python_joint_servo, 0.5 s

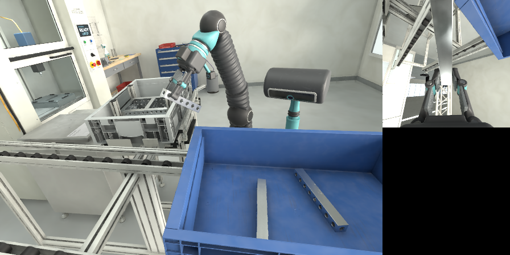R joints -12 -1 31 -12 105 4, 414 30 1154, 71 -5 -70, 1 100 -6, 24. Torso joints 88. Camera 691 541 1330, -48 -75 -46, -80 58 -11
arm.servo_j([-0.211, -0.010, 0.535, -0.203, 1.838, 0.064])
arm.gripper.move(0.024)
torso.move(0.088)

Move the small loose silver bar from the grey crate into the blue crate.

arm.servo_j([-0.550, 0.064, 0.527, -0.260, 1.869, 0.137])
arm.gripper.move(0.000)
